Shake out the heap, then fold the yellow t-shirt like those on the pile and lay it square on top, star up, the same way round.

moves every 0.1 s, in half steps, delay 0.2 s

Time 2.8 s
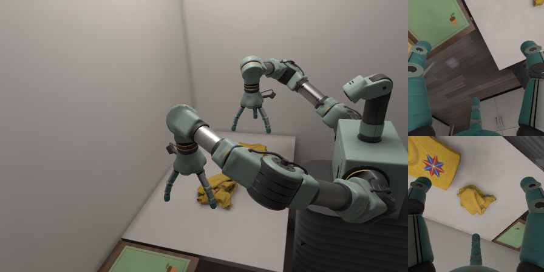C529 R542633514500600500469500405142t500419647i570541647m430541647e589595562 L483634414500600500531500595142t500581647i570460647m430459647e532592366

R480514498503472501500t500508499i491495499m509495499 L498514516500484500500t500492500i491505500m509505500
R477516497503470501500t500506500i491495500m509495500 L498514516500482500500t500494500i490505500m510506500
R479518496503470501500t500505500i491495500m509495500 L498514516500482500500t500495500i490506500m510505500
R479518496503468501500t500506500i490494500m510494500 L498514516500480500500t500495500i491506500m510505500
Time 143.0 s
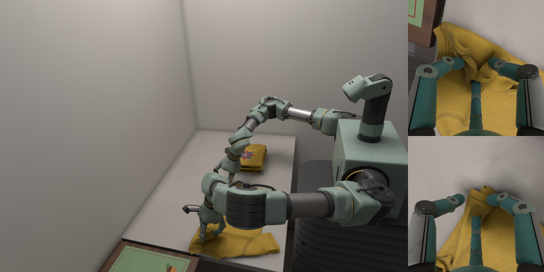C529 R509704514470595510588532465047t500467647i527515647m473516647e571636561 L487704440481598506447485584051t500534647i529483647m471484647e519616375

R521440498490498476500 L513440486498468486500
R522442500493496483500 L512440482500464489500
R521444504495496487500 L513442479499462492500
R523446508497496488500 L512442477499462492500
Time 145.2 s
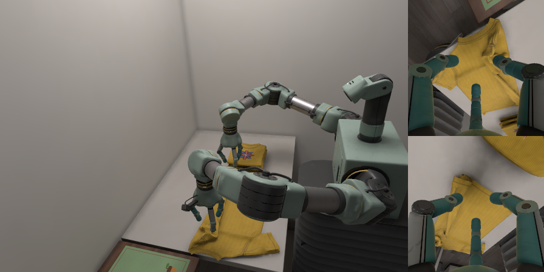C529 R519680518501600500595499468046t500470647i527516647m473516647e575619561 L492677428500600500405500531060t500538647i533481647m468481647e526602368

R479530496498502494500t500502499i497498499m503498499 L491520536t500499500i499501500m501501500
R478532499497502493500t500510497i488493495m512493495 L492522538t500494499i493504499m507504498
R479534496497502493500t500496502i504503503m496503503 L490522539t500499500i498501500m501500500
R477534497497500493500t500503499i496498499m504498499 L489522540
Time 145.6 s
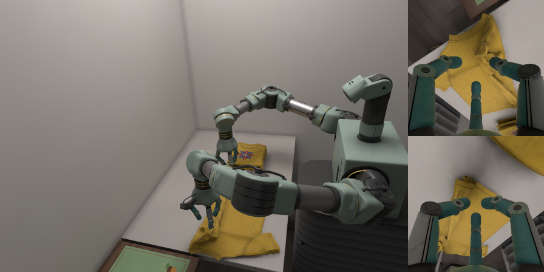C529 R515685517505600499594495467019t500482644i515508643m485508643e571622558 L490681434500600499405500531050t500533647i529483646m472484647e523604374

R477534497497502493500t500495503i506504504m494504504 L489522540
R477532497500502494500 L490522539
R477532497500502494500t500496502i505503502 L492522538
R479530496500500494500 L491522536502502499500
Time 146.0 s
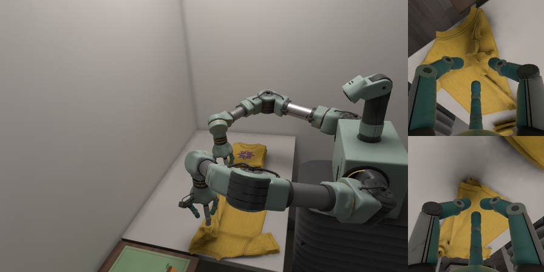C529 R511692517510599497594490467018t500482645i514508644m486508644e566626553 L487685441500600499405500531046t500531647i527485646m473485647e520607381

R481528497498500494500 L492520534
R482526499498502494500 L494518531
R486524497498502494500 L495514528501500502500
R490514498 L497510519
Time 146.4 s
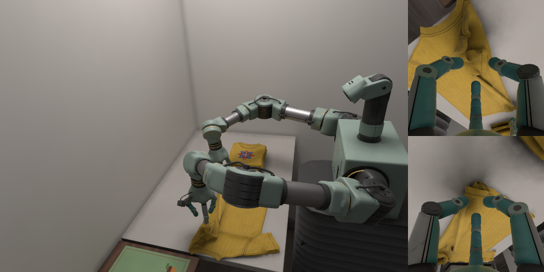C529 R507697516514599496593485466027t500478647i519511646m481511647e562630548 L485690447501600500405501532047t500531647i527485646m473484647e518611388

R497506497
hold
hold
hold
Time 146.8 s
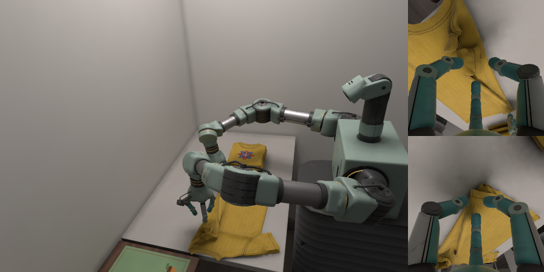C529 R504701516517598495592482465028t500478647i519511646m481511647e560632545 L484692451500600500405500532047t500531647i527485646m473484647e517612391

R503502501 L502506499500502500500
R503508501 L501518497500506500500
R503512501 L501528497500510500500
R502514499 L500534496500512500500
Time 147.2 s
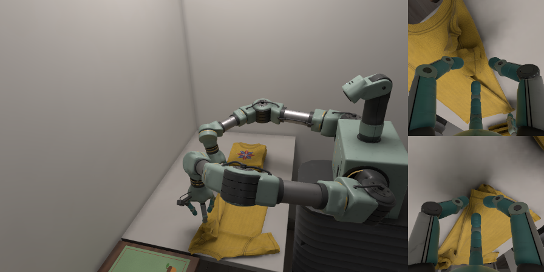C529 R504701516517598495592483465028t500478647i519511646m481511647e560632545 L484693451500600500405500533047t500531647i527485646m473484647e517613391

R502516499 L500536496500512500500
R502516499 L500536496500512500500
R502516499 L500536496500512500500
R502516499 L501534497500512500500
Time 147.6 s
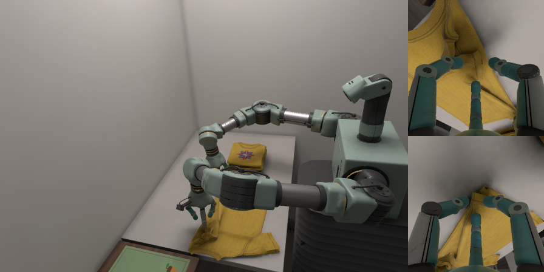C529 R504704516517598495592483465028t500478647i519511646m481511647e560634545 L484699450500600500408500539047t500531647i527485646m473484647e516616391

R504516498 L501532497500512500500
R504512498 L501528497500510500500
R504506498 L501518497
hold
